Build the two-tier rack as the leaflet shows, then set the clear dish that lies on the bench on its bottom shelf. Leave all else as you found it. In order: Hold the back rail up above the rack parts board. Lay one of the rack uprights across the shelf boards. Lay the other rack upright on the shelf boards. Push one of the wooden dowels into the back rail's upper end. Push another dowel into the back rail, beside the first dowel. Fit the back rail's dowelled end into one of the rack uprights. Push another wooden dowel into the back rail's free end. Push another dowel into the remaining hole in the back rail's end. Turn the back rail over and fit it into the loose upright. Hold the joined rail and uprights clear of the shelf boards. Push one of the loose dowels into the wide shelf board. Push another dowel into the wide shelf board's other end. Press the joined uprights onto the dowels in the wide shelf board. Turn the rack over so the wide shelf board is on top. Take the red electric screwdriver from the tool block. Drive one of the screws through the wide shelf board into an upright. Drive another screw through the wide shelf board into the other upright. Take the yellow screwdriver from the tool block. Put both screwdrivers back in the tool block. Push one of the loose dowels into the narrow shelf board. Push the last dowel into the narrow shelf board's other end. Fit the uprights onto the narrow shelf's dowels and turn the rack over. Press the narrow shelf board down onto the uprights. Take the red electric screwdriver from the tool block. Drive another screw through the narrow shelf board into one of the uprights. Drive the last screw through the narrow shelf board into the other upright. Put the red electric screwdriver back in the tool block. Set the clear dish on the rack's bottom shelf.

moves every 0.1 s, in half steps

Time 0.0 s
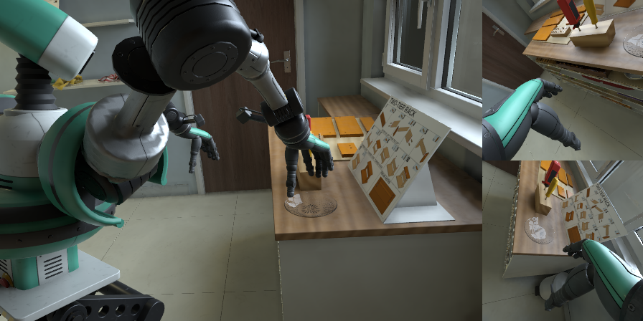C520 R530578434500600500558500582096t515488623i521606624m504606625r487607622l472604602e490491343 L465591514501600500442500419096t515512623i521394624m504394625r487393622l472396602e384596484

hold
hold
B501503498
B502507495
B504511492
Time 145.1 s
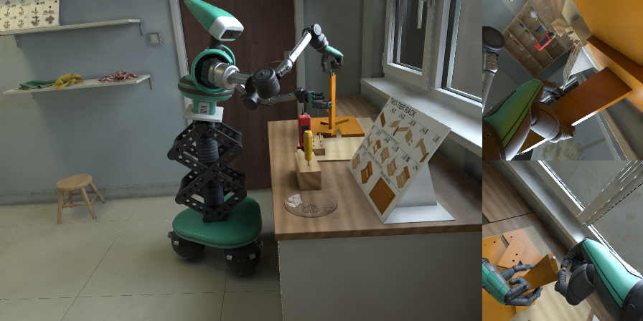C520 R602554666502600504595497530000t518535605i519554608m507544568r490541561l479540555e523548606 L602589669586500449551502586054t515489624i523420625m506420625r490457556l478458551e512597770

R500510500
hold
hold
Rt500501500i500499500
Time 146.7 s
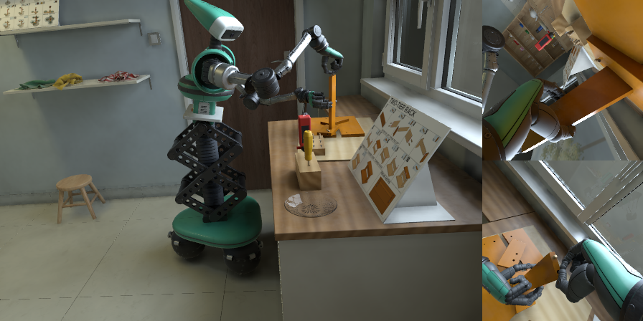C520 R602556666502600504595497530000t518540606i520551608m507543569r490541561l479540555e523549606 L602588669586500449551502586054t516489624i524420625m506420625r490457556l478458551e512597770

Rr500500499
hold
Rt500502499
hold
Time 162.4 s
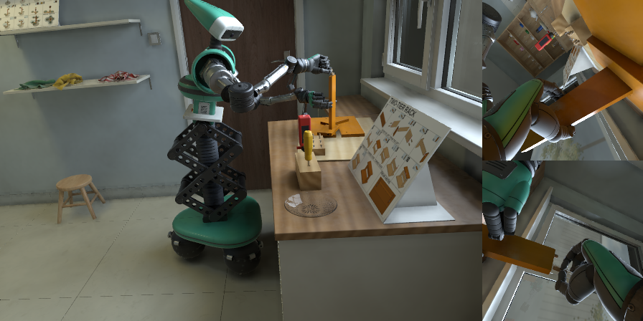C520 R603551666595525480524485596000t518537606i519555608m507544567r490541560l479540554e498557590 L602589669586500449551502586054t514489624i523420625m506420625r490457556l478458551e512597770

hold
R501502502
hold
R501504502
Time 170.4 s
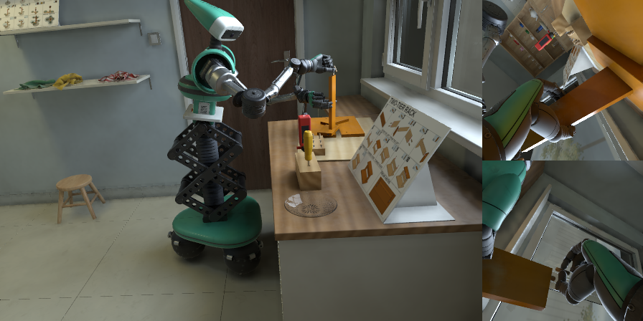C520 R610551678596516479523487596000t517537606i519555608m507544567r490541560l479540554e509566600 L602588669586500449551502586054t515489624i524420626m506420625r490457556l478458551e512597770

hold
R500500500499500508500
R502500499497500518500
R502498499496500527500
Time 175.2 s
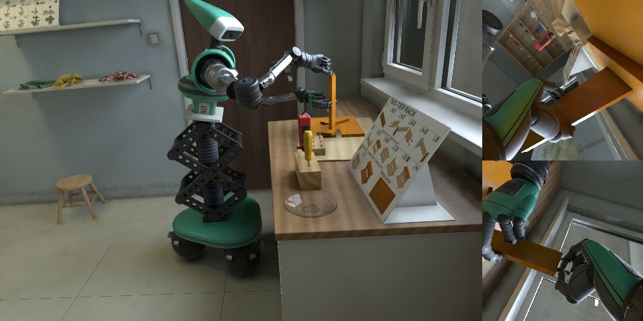C520 R603555667586545477525500597000t518537606i519554608m507545564r490542557l478541552e504553592 L602588669586500449551502586054t515489624i524420626m506420625r490457556l478458551e512597770

R500508500t501508496i501492495
R500510500t501509495i501491494l500500499
R500512500t502510495i502490494
R502512499t502511494
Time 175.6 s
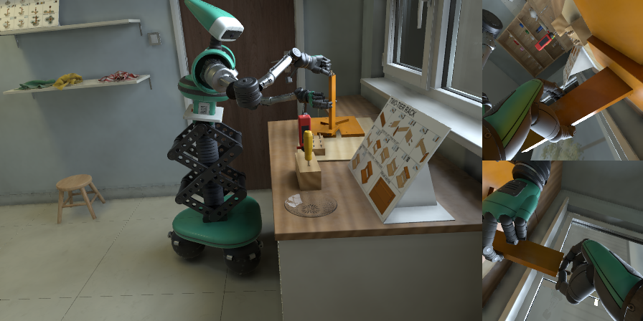C520 R602556667587545477525500597000t517537606i519555608m507545563r490543556l478542551e504553592 L602588669586500449551502586054t515489624i524420626m506420625r490457556l478458551e512597770

R502512499i502489493
Rm500500499
hold
hold
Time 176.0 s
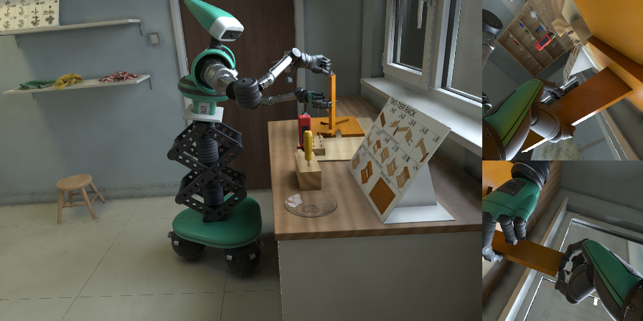C520 R602555667587544477526499597000t518537606i521554608m507545562r490543556l478542551e504553592 L602588669586500449551502586054t515489624i524420626m506420625r490457556l478458551e512597770

hold
hold
R502506499
R502500499t501508496i499491494
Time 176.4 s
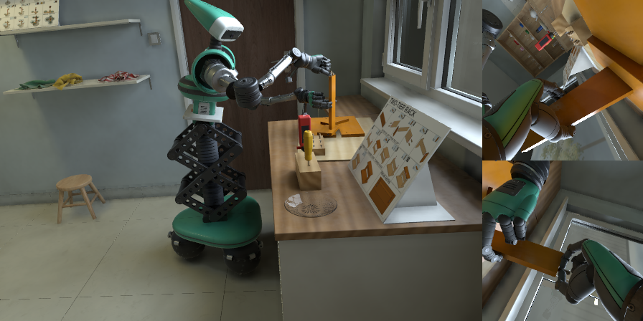C520 R603555667586545477526500597000t518537606i521554608m507545562r490543556l478542551e504553592 L602588669586500449551502586054t515489624i524420626m506420625r490457556l478458551e512597770

Rt500503499i499497499
R500498500t501499500i501500500
Rt501498500i503501500
Rt500497500i501502500
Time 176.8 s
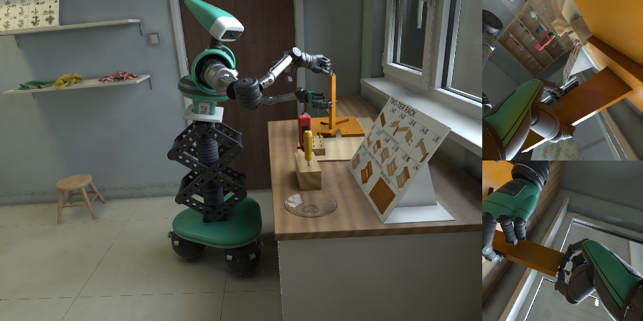C520 R602555667586545477526500597000t518536606i521555608m507545562r490543556l478542551e504553592 L602588669586500449551502586054t515489624i524420626m506420625r490457556l478458551e512597770

Rt500497500i501503500
Rt500496500i500507500m500499502r500499501l500499501
Rt500498500i498507500m500499506r500498504
Ri497506499m500499508l501498505
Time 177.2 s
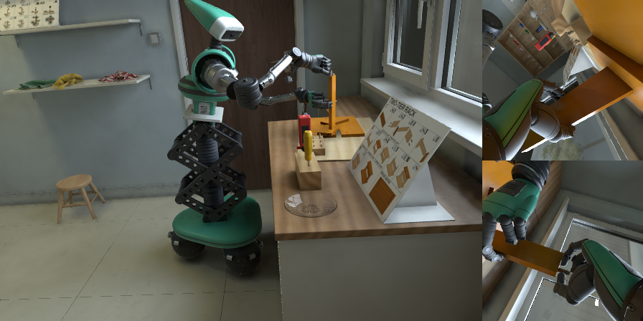C520 R603555666586545477525500597006t518532606i520562608m507544567r490541559l478541552e504553592 L602588669586500449551502586054t515489624i524420626m506420625r490457556l478458551e512597770

Ri498502499m500499507r500498504l501499503
R500498500i499499500m499500505r500499505l501499506
R500496500m499500503
R500494500i499499500m500500502r500501503
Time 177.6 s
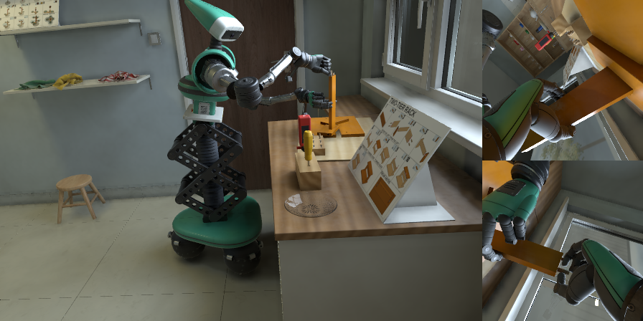C520 R603555666586545477525500597006t518532606i519562608m506543573r490540564l479539559e504553592 L602588669586500449551502586054t515489624i524420626m506420625r490457556l478458551e512597770

R500492500r500500502
R500490500l500500501
hold
hold
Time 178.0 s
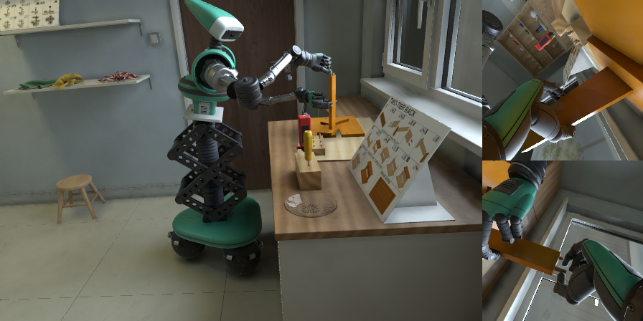C520 R602553666586545477525500597006t518532606i518562608m507543574r490540566l479539560e505553592 L602588669586500449551502586054t515489624i524420626m506420625r490457556l478458551e512597770

hold
hold
R503500500
R504500499t500502500i500497500 Lt503469494i498516497m500514497
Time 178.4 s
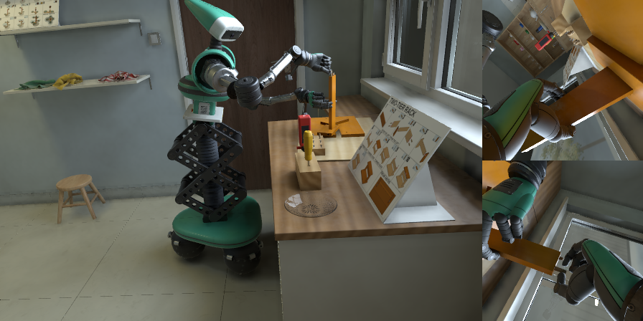C520 R603553666586545477525500597005t518532606i518562608m507543574r490540566l479539560e505553592 L602588669586500449551502586054t515489624i524420626m506420625r490457556l478458551e512597770

R504498499t500505500i501495500
hold
Ri501495500
Rt500497500i500495500
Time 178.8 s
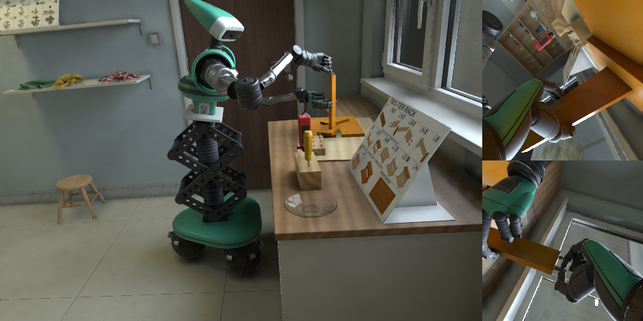C520 R603553666586545477525500597000t518536606i519556608m507543574r490540566l479539560e505553592 L602588669586500449551502586054t515489624i523420625m507420625r490457556l478458551e512597770

Ri500495500
Rt500500499i500499499
Rt500505498i501497497m500501498r500501498l500500498
Rt501508496i502494495m500500497r500500497l501500497
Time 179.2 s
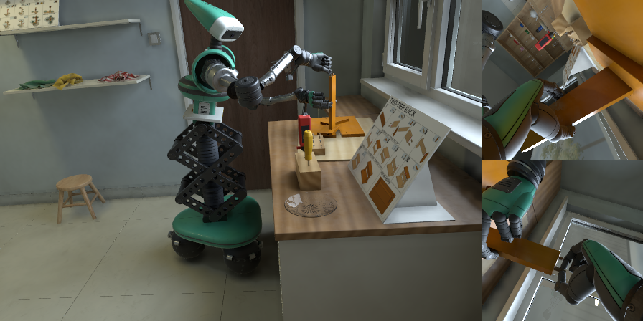C520 R603553666586545477525500597000t518536605i519554607m507544572r490540565l478539558e505553592 L602589669586500449551502586054t515489624i523420625m507420625r490457556l478458551e512597770

Rt500504498i500497498m500500497r500500497
Rt500504499i500495498m500500497r500500497l501501497
R500502500m500500497r500500497
R500502500m500500497r500500497l500500498
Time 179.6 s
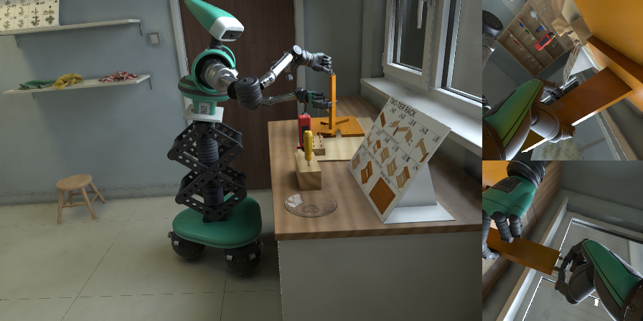C520 R603553666586545477525500597000t518536606i519554607m507543568r490540561l479540555e505553592 L602589669586500449551502586054t515489624i523420625m507420625r490457556l478458551e512597770

R500506500m500500497r500500497l500500498
R502508499t501505498i501494497m500500497l500500498
R502510499t501506497m500500497r500501498l500501498
R502514499t501507497i501493496r500501498l500501498
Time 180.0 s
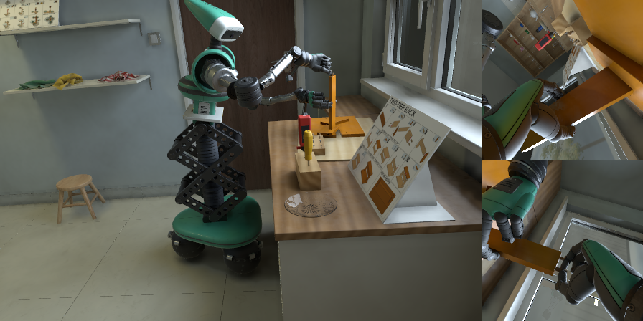C520 R603554666586545477525500597000t517537605i519554608m507544565r490541558l479540552e505553592 L602588669586500449551502586054t515489624i523420625m507420625r490457556l478458551e512597770

R502514499t502508496i502491495m500501498
R502514499t502509495i502490494r499501499l500501499
Rt503510495m500501499
R502510499r499501499
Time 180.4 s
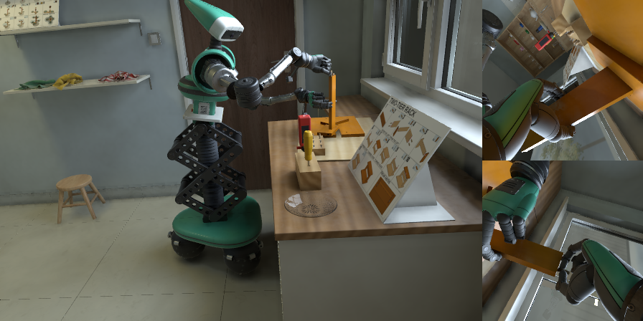C520 R603555667586545477525500597000t517537605i521554608m507545563r490542557l478542551e504553592 L602588669586500449551502586054t515489624i523420625m507420625r490457556l478458551e512597770

Rr500502499
hold
hold
R502502499
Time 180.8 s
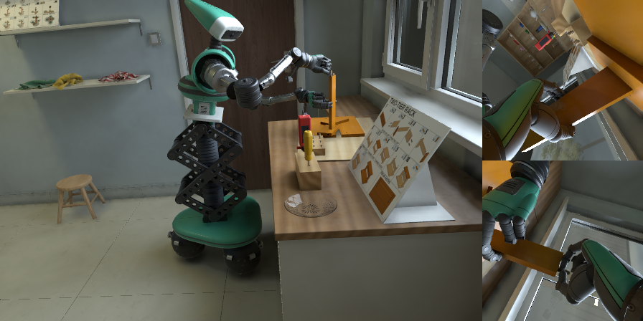C520 R603555667586545477525500597000t517537606i521554608m507545563r490543556l478542551e504553592 L602588669586500449551502586054t515489624i523420625m507420625r490457556l478458551e512597770

R502498499t502507497i500491495
Rt501503499i500497498
R502496499t500499500i500501500
Rt500498500
